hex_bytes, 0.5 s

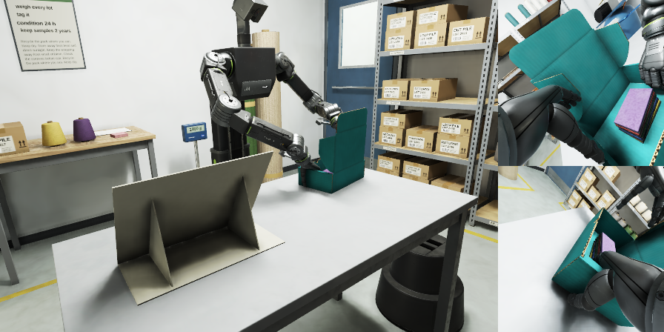R 222 466 1251, -4 100 -3, 78 5 62, 25, tips 13 20 105, 18 57 105, 3 58 105, -10 59 102, -23 61 92. L 404 350 1372, 4 95 -32, -31 31 90, 81, tips 13 10 103, 19 -90 104, 3 -90 105, -11 -90 102, -23 -86 87. Base. Camera 1281, -2 29 96, 100 5 0

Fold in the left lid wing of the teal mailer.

8017F780180080080093680080080080B82380180C81080080080080080080080089D6988AD8F06EB5B4000800800800800800800800800800800800800800800800800800800
